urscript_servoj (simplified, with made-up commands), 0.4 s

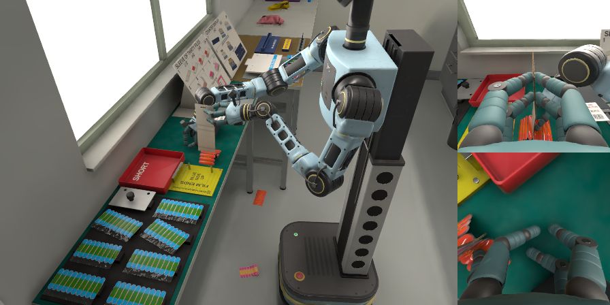R joints 45 11 -41 64 35 -77 76, 608 -95 814, 27 16 -95, 69 -72 7, 12, tips 18 2 126, 19 30 131, -19 -4 121, -19 -87 119. L joints 8 3 -46 116 -37 -54 130, 522 -30 1007, 95 -22 -21, -23 -97 0, 0, tips 19 6 129, 19 -5 129, -19 -3 130, -19 8 130. Torso joints 713. Base. Camera 335 1083 1675, 9 -79 -60, -100 -8 -3
right: servoj([0.7770, 0.1883, -0.7205, 1.1127, 0.6060, -1.3363, 1.3205])
right: rq_move(228)
right: set_thumb([0.018, 0.002, 0.126])
right: set_index([0.019, 0.030, 0.131])
right: set_middle([-0.019, -0.004, 0.121])
right: set_ring([-0.019, -0.087, 0.119])
left: servoj([0.1353, 0.0553, -0.7996, 2.0200, -0.6518, -0.9370, 2.2773])
left: rq_move(255)
left: set_thumb([0.019, 0.006, 0.129])
left: set_index([0.019, -0.005, 0.129])
left: set_middle([-0.019, -0.003, 0.130])
left: set_ring([-0.019, 0.008, 0.130])
set_torso([0.713])
set_base([0.000, 0.000, 0.0000])

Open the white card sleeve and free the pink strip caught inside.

right: servoj([0.7586, 0.1909, -0.7484, 1.1272, 0.5533, -1.3042, 1.3474])
right: rq_move(229)
right: set_middle([-0.019, -0.005, 0.121])
right: set_ring([-0.019, -0.073, 0.128])
left: servoj([0.1533, 0.0414, -0.7916, 2.0127, -0.6245, -0.9533, 2.2585])
left: set_thumb([0.018, -0.020, 0.111])
left: set_index([0.020, 0.034, 0.094])
left: set_middle([-0.018, 0.032, 0.100])
left: set_ring([-0.019, -0.032, 0.096])
set_base([0.000, 0.000, 0.0001])
